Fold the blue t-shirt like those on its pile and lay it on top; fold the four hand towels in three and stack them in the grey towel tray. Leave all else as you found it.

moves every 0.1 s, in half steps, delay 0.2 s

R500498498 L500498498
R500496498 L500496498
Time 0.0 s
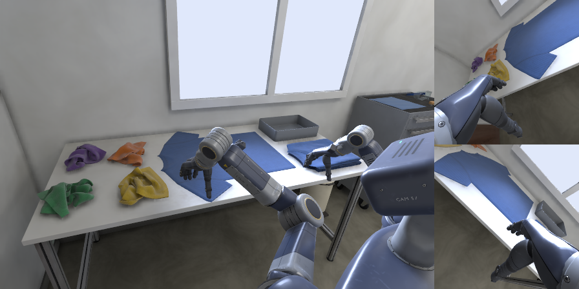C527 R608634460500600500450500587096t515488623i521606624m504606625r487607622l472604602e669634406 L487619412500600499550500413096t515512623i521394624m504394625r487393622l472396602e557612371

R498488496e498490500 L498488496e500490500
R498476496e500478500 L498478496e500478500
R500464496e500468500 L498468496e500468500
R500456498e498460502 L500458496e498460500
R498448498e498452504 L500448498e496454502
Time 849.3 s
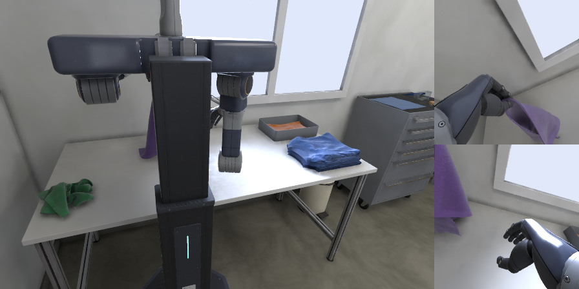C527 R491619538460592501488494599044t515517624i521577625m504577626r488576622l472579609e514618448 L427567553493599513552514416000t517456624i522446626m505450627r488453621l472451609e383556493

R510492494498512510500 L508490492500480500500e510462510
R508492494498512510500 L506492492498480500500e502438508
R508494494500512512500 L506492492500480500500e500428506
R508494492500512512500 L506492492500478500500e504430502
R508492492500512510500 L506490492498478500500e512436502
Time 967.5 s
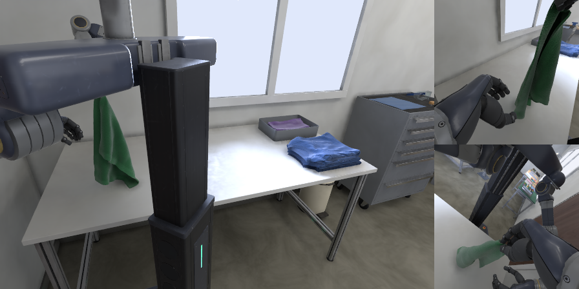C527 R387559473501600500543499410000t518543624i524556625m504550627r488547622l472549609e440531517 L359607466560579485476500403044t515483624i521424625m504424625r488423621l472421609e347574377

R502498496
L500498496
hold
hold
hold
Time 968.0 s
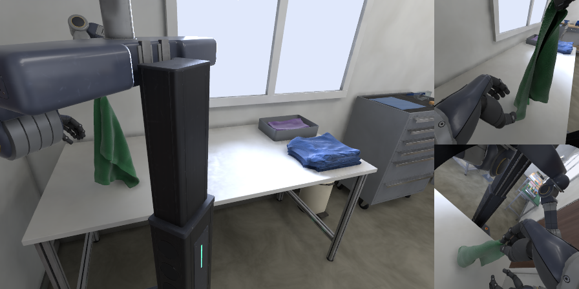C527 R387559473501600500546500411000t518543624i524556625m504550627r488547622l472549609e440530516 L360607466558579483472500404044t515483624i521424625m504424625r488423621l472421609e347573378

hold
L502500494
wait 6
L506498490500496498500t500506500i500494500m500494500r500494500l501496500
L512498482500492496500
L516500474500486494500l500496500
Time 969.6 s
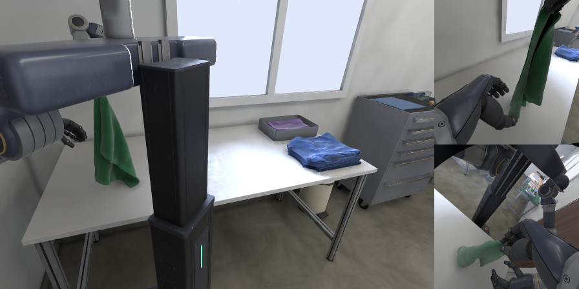C527 R387559473501600500546500411000t518543624i524556625m504550627r488547622l472549609e440530516 L366607460565575493488501401056t515488624i521418625m504418625r487418621l473415609e348583363

L528502486500480492500
L528502490500482492500
L528506494500484492500
L528510498500488494500
L528514502500490496500
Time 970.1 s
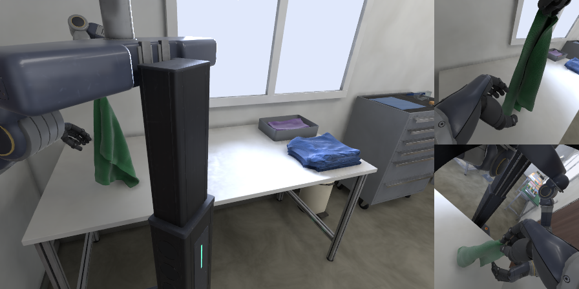C527 R387559473501600500546500411000t518543624i524556625m504550627r488547622l472549609e440530516 L373607457572569506508501400056t515488624i521418625m504418625r487418621l473415609e352591352

L526516504502492496500
L522514504502494496500
L518510502500496498500
L510506500
L504500498500498500500
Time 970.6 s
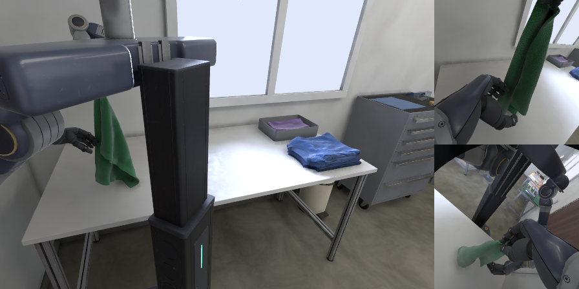C527 R387559473501600500546500411000t518543624i524556625m504550627r488547622l472549609e440530516 L380611458574566512516501401056t515488624i521418625m504418625r487418621l473415609e356596350

hold
hold
hold
hold
hold
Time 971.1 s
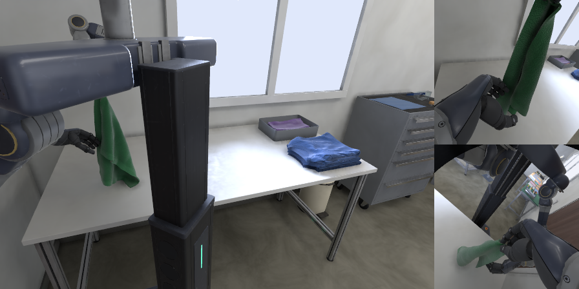C527 R387559473501600500546500411000t518543624i524556625m504550627r488547622l472549609e440530516 L380612458574566513517500401056t515488624i521418625m504418625r487418621l473415609e357596350

hold
hold
hold
hold
hold
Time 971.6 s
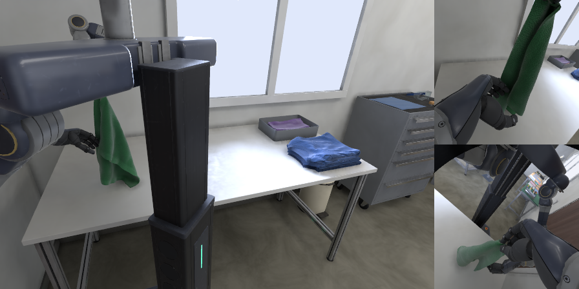C527 R387559473501600500546500411000t518543624i524556625m504550627r488547622l472549609e440530516 L380612458574566513517500401056t515488624i521418625m504418625r487418621l473415609e357596350

hold
hold
hold
hold
hold
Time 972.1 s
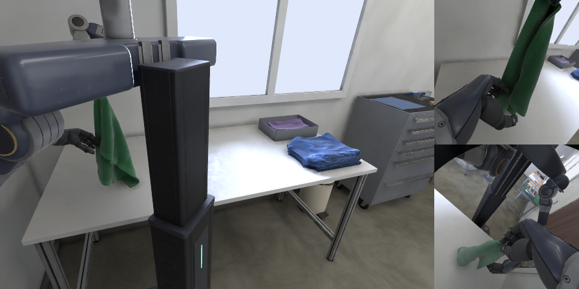C527 R387559473501600500546500411000t518543624i524556625m504550627r488547622l472549609e440530516 L380612458574566513517500401056t515488624i521418625m504418625r487418621l473415609e357596350

hold
hold
hold
hold
hold
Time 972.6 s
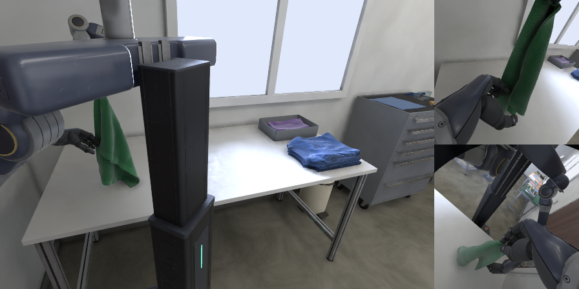C527 R387559473501600500546500411000t518543624i524556625m504550627r488547622l472549609e440530516 L380612458574566513517500401056t515488624i521418625m504418625r487418621l473415609e357596350

hold
L502502502
L504504506
L506504508
L508506510
L510506510
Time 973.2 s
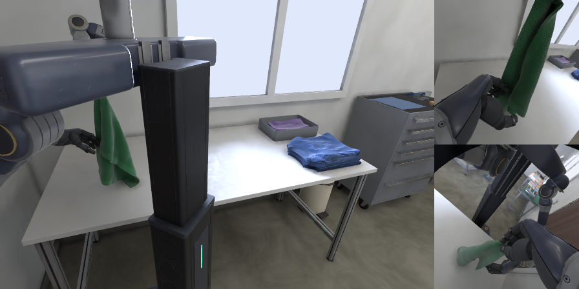C527 R387559473501600500546500411000t518543624i524556625m504550627r488547622l472549609e440530516 L381612460574566513517500401056t515488624i521418625m504418625r487418621l473415609e357596351

L512506508
L514506508
L516506506e498496508
L518506504
L516504504
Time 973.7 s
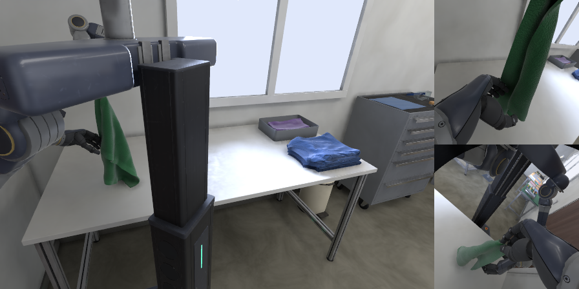C527 R387559473501600500546500411000t518543624i524556625m504550627r488547622l472549609e440530516 L384614463574566513517500401056t515488624i521418625m504418625r487418621l473415609e357596354

L516504504
L516504504
L514502502
L510500502
L506500500
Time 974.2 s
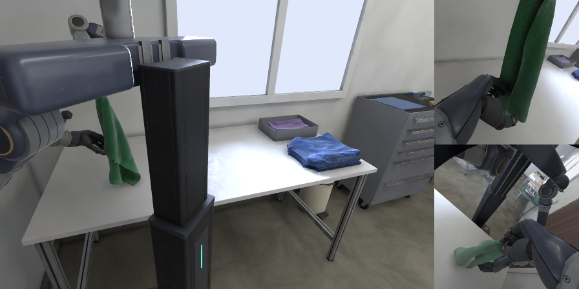C527 R387559473501600500546500411000t518543624i524556625m504550627r488547622l472549609e440530516 L388616464574566513517500401056t515488624i521418625m504418625r487418621l473415609e358597355

hold
hold
hold
hold
hold
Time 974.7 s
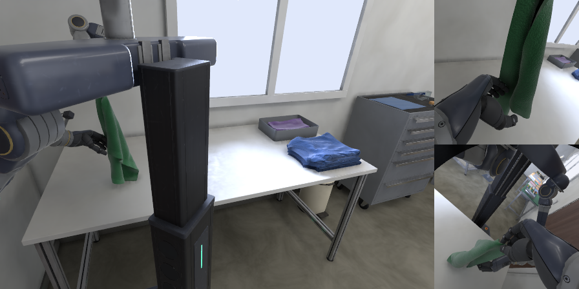C527 R387559473501600500546500411000t518543624i524556625m504550627r488547622l472549609e440530516 L389616465574566513517500401056t515488624i521418625m504418625r487418621l473415609e358597355

hold
hold
hold
hold
hold
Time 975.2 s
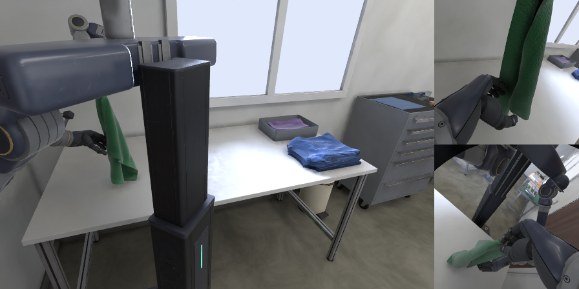C527 R387559473501600500546500411000t518543624i524556625m504550627r488547622l472549609e440530516 L389616465574566513517500401056t515488624i521418625m504418625r487418621l473415609e358597355

hold
hold
hold
hold
hold
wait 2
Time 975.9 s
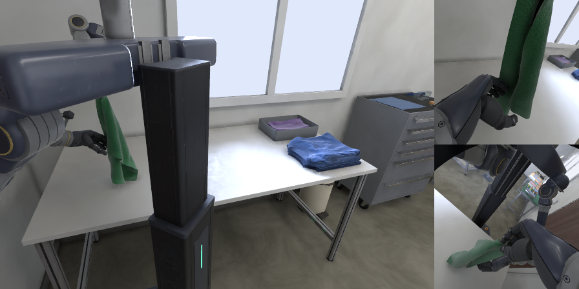C527 R387559473501600500546500411000t518543624i524556625m504550627r488547622l472549609e440530516 L389616465574566513517500401056t515488624i521418625m504418625r487418621l473415609e358597355

hold
hold
L496498494t500494500i500505500m500505500r500505500l500506500
L488496490
L480494488t500495500i500505500m500505500r500505500l500505500
L476494486t500495500m500502500r500506500l500505500
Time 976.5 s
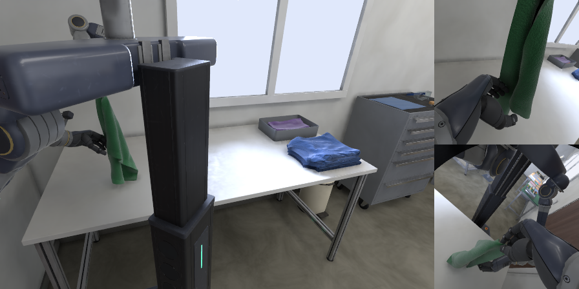C527 R387559473501600500546500411000t518543624i524556625m504550627r488547622l472549609e440530516 L387616464574566513517500401048t515484624i521422625m504421625r487421621l473420609e358597354

L474496484500498498500t501483497i500509499m500505499l500505500
L472498484t500496500i500502500m500502500l500503500
L474498484500498500500t500505500i500499500r500498500l500498500
L474498484m500499500l500497500
L474498484500496500500
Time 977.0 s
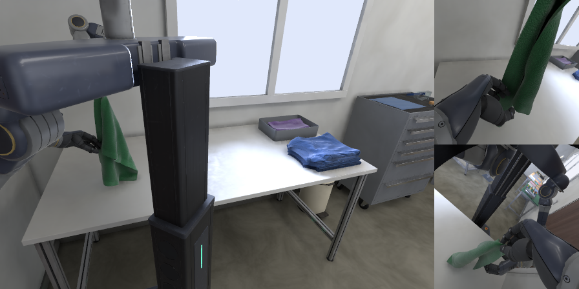C527 R387559473501600500546500411000t518543624i524556625m504550627r488547622l472549609e440530516 L380615460574566514518500402036t515477624i521427625m504426625r487426621l473425609e357597352

L472500486
L472506488500496500500e494494490
L470510490500494500500
L466514493500492500500
L468516495500492500500
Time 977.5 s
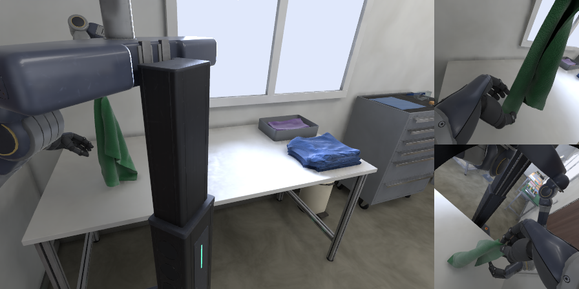C527 R387559473501600500546500411000t518543624i524556625m504550627r488547622l472549609e440530516 L372616458574566517522500403042t515482624i521425625m504425625r487424621l472422609e357596348

L470520498500494502500
L474522500500494502500
L480522502500494500500
L484522504500494500500
L490522508500494500500
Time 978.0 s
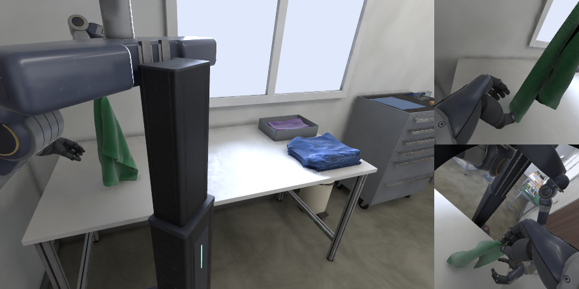C527 R387559473501600500546500411000t518543624i524556625m504550627r488547622l472549609e440530516 L363622458572566521528500404042t515482624i521425625m504425625r487424621l472422609e358598348

L496522510500494500500
L498524510
L496526510500496500500
L500526512500496500500
L502526512500496502500
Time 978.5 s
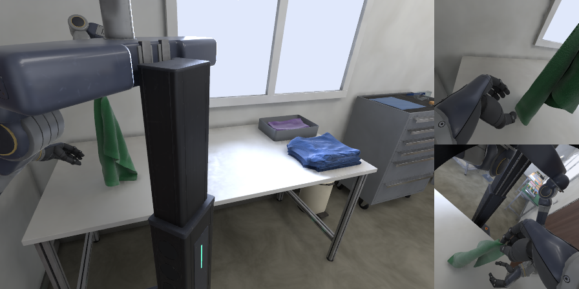C527 R387559473501600500546500411000t518543624i524556625m504550627r488547622l472549609e440530516 L361629461572566524533500405042t515482624i521425625m504425625r487424621l472422609e360599351

L502522510500496502500
L502514506
L502506502
hold
hold
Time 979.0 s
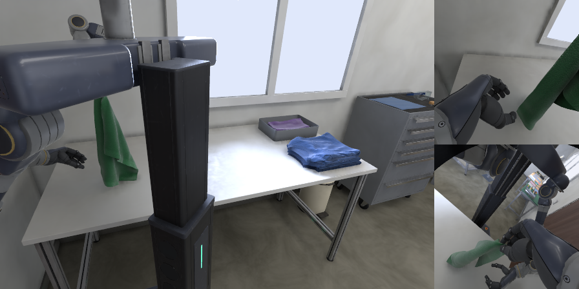C527 R387559473501600500546500411000t518543624i524556625m504550627r488547622l472549609e440530516 L361634464570566526535500406042t515482624i521425625m504425625r487424621l472422609e361600353

hold
hold
hold
L502498498
hold
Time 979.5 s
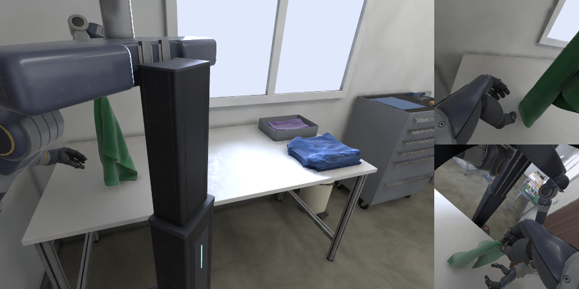C527 R387559473501600500546500411000t518543624i524556625m504550627r488547622l472549609e440530516 L361634464570566526535500406042t515482624i521425625m504425625r487424621l472422609e361600353

hold
hold
hold
hold
hold
